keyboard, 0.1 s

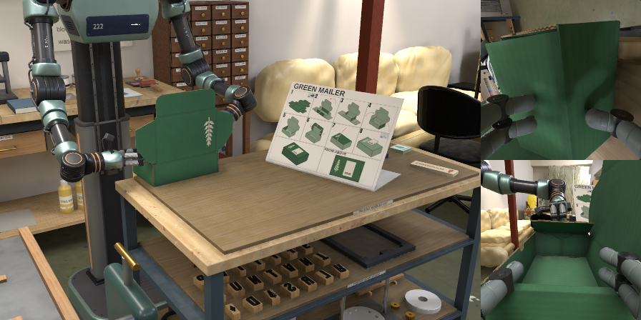R -299 537 1575, 82 1 58, 58 -9 -81, 80, tips 0 -49 145, 12 48 147, -12 48 147. L -125 549 1695, -61 56 -56, 56 80 20, 46, tips 0 32 129, 12 -32 131, -12 -30 131. Base. Camera 636, 0 33 94, 100 0 0

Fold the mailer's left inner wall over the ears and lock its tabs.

R> z2 L> f4 s2 i2 q1 l3 x11 thumb 0 -1 0
